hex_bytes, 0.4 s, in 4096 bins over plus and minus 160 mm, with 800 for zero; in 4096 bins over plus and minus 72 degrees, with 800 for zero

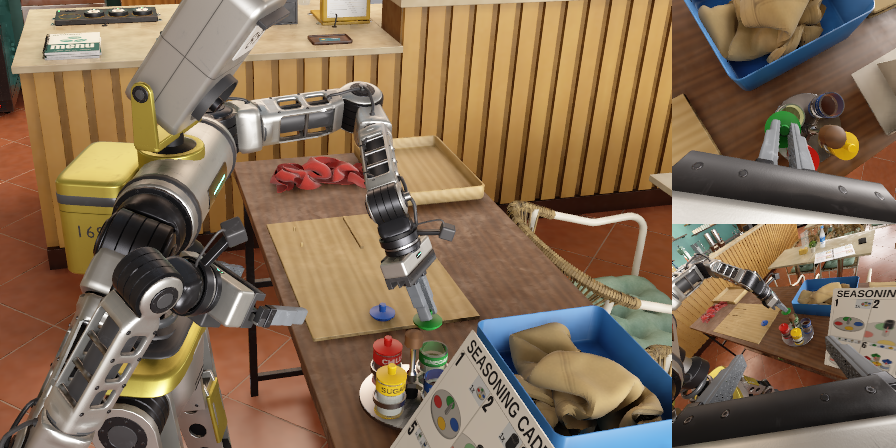R -83 579 930, 55 48 68, 73 12 -67, 110. L 174 806 1244, 37 91 -19, -48 1 -88, 13. Base. Camera 949, 1 46 89, 100 -2 0

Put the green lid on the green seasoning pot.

8008008008008008000007EC8548857FD7FD817FFD800800800
